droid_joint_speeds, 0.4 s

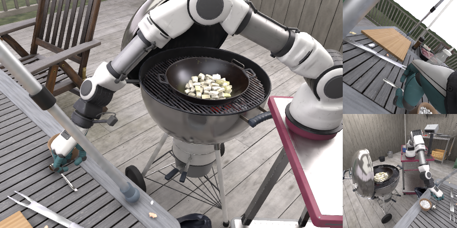R joints -2 57 6 81 61 24 -97, 998 61 784, 2 3 -100, 68 73 4, 10, tips 18 29 106, 17 65 108, 6 43 74, -10 40 66. Camera 738 741 1508, -2 -80 -60, -100 -1 5

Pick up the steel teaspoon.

[-0.03, 0.11, 0.01, -0.08, 0.12, -0.06, -0.09, 0.89, 0.000, 0.000, 0.000, 0.000, 0.000, 0.000, 0.000, 0.000, 0.000, 0.000, 0.000, 0.000]
